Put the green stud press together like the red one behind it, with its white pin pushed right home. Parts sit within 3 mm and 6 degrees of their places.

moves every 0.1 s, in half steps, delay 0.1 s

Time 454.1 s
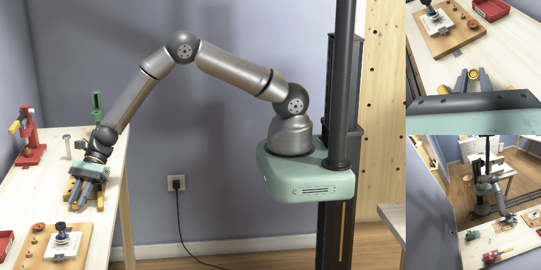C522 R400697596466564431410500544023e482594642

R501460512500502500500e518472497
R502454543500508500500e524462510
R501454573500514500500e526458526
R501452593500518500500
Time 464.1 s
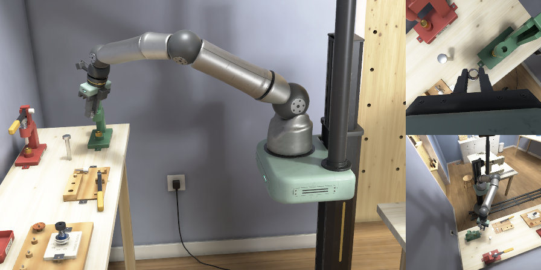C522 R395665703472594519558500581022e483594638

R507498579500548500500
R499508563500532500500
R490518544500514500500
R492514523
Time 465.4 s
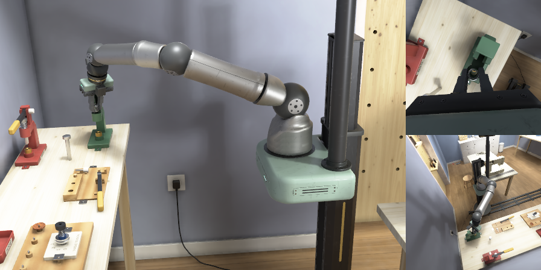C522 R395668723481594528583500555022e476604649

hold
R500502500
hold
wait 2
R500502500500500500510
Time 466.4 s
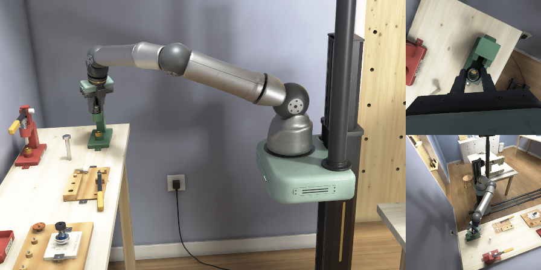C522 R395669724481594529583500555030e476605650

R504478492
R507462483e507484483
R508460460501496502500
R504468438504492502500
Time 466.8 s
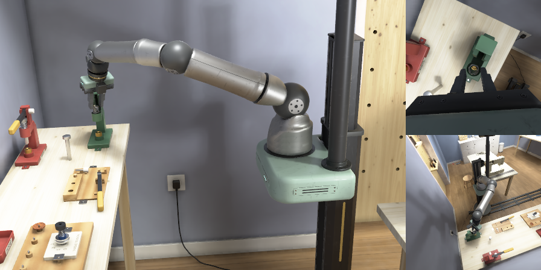C522 R396664721480594529583500556030e477603648

R490488418504488502500
R474510410504488502516
R459526413505488504500
R448536421505490504500e490538463
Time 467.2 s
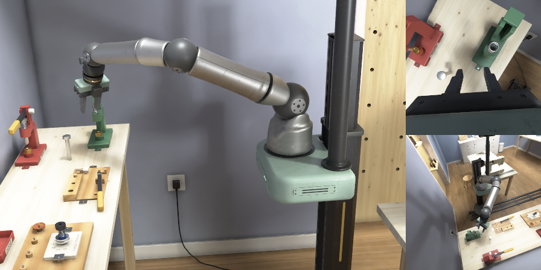C522 R393663703476592530578500563046e481598636

R441540429504490502500e482548478
R441540436502490503500e482548488
R452532451502494503500e485540496
R465526466501496502500e488530501
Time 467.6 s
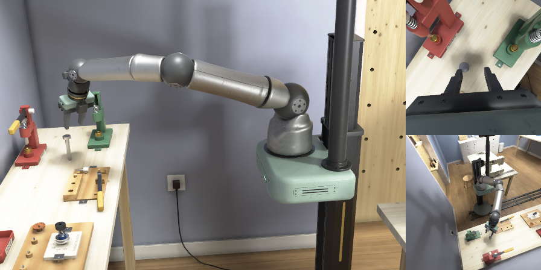C522 R380671688472591530573500568046e478608630

R483514483
hold
hold
hold
R496510505
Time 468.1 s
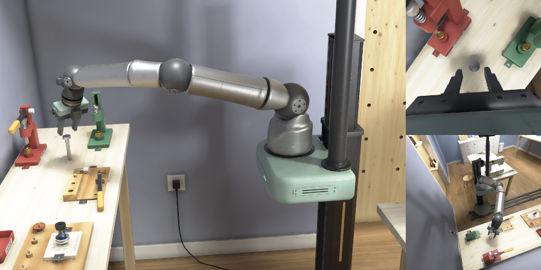C522 R377674685471591530572500569046e477612630

R493522510
R491530514
R492530513
R493524510501498502500
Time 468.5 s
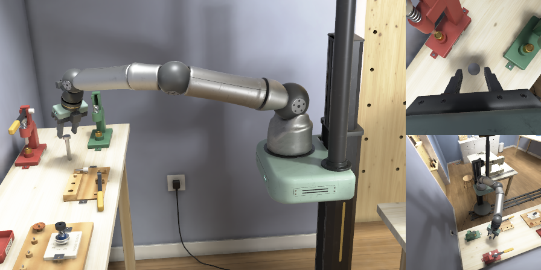C522 R376678686471591530572500569046e475614632

R495518506
R497510502500500500500
hold
hold
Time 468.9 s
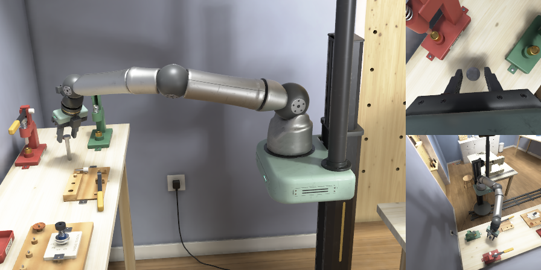C522 R374682688470591530572500569046e474617634

R501500502500500500473
hold
hold
hold
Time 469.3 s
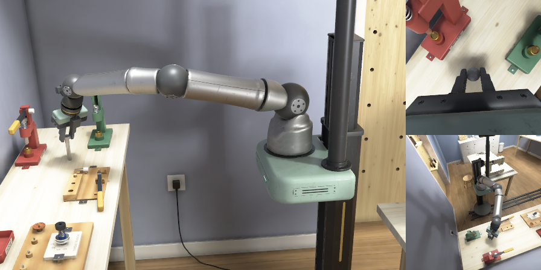C522 R375682688470591530572500569027e474617634

R500496500
R501480502
R505458504
R521440515500502500500
R537430527500506500500
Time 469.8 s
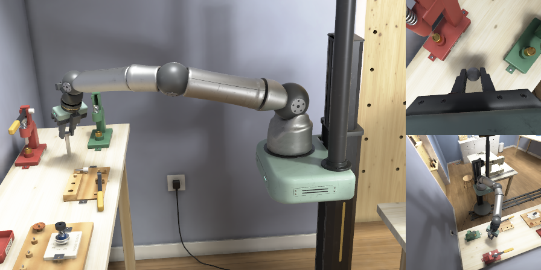C522 R375678688471591530572500569027e475614634

R549422536500506500500e523446488
R551420540500506500500
R550420542500508500500
R550420548500508500500
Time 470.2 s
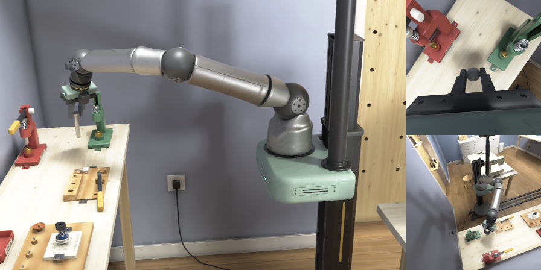C522 R385661696471591531575500566027e480602632

R546426553502508499500
R541432564502510499500
R528450576499512498500
R514470584500514500500e485506555
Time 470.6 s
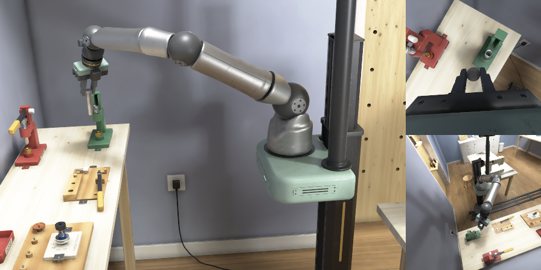C522 R395645708474590534579500561027e484592636

R499496567500510500500e482520547
R490512541e484522536
R491512521
hold
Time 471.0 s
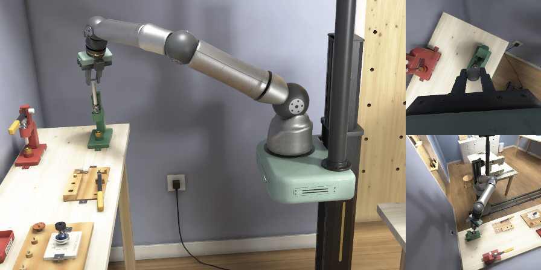C522 R396642722477591535583500556027e481595647

hold
hold
hold
R500504503
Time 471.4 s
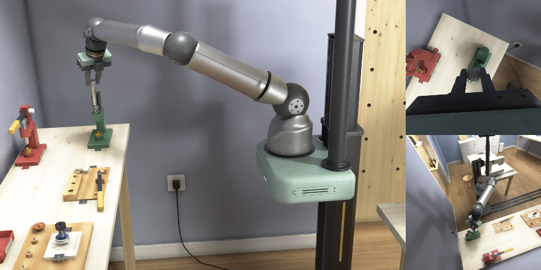C522 R395643723477591535583500556027e481596647

R498510504
R498520504
R498528501
R500528500
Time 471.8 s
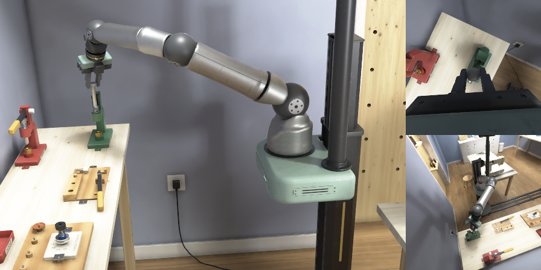C522 R395647724477591535583500556027e480597648

R502524499
R502518499
R500514500
hold
